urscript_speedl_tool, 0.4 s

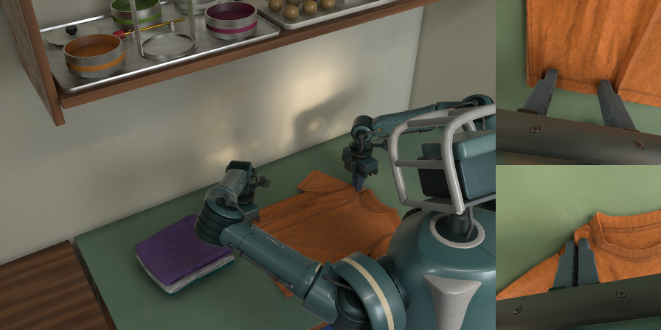R 291 1061 1312, 0 100 0, 49 0 -87, 3. L -54 1060 1124, 0 100 1, 47 1 -88, 51. Base. Camera 1075, -2 59 80, 100 4 0

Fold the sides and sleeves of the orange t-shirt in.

speedl(in_tool([0.000, 0.000, 0.000, 0.00, 0.00, 0.00]), a=5) # right
rq_move(255) # right
speedl(in_tool([0.000, 0.001, -0.046, 0.00, 0.00, -0.06]), a=5) # left
rq_move(136) # left
set_base([0.000, 0.000, 0.000])
